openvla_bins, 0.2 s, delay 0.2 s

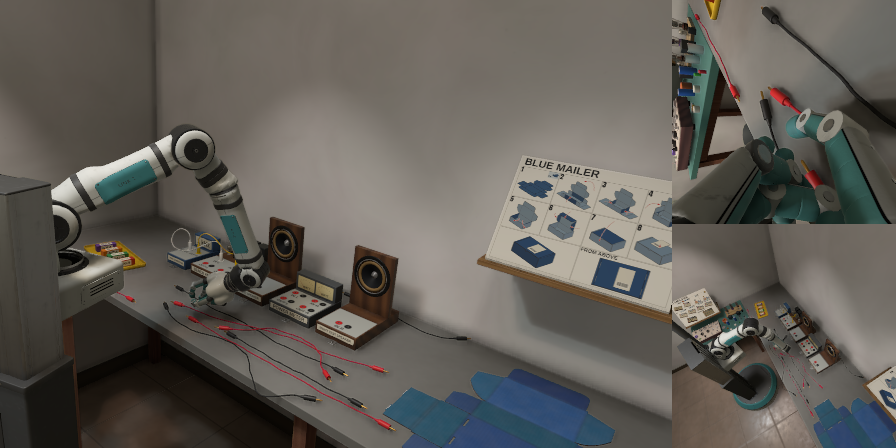R -429 229 1580, -79 36 50, 8 87 -49, 27, tips 0 23 110, 16 -5 147, -16 -18 81, -9 13 147, -16 -5 147. Base. Camera 787, 9 -95 -30

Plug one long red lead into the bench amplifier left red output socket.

115 130 137 128 125 127 45 128 128 128 128 128 128 128 128 128 128 128 128 128 128 128 128 128 128
